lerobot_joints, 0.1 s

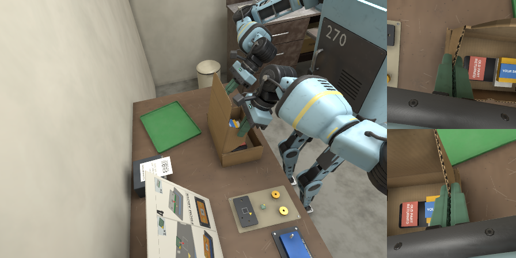R joints 68 38 -84 127 18 -86 80, 445 -113 973, 71 7 -70, 10 -99 1, 2. L joints 82 34 -84 114 52 -86 73, 462 112 985, 41 -3 -91, -11 -99 -2, 2. Torso joints 512. Base. Camera 643 529 1505, -5 -67 -74, -97 19 -11
{"right_j1.pos": 67.7, "right_j2.pos": 37.8, "right_j3.pos": -83.7, "right_j4.pos": 126.6, "right_j5.pos": 17.7, "right_j6.pos": -86.5, "right_j7.pos": 80.2, "right_grip.pos": 2, "left_j1.pos": 81.5, "left_j2.pos": 34.1, "left_j3.pos": -84.4, "left_j4.pos": 114.1, "left_j5.pos": 51.7, "left_j6.pos": -85.8, "left_j7.pos": 73.1, "left_grip.pos": 2, "t1.pos": 512.5, "forward.pos": 0.0, "left.pos": 0.0, "turn_left.pos": 0.0}

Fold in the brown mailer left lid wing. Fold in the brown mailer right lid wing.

{"right_j1.pos": 65.5, "right_j2.pos": 32.8, "right_j3.pos": -83.1, "right_j4.pos": 124.8, "right_j5.pos": 13.7, "right_j6.pos": -93.7, "right_j7.pos": 86.8, "right_grip.pos": 0, "left_j1.pos": 80.1, "left_j2.pos": 31.3, "left_j3.pos": -83.9, "left_j4.pos": 114.0, "left_j5.pos": 48.4, "left_j6.pos": -89.8, "left_j7.pos": 82.9, "left_grip.pos": 0, "t1.pos": 512.4, "forward.pos": 0.1, "left.pos": 0.0, "turn_left.pos": 0.0}
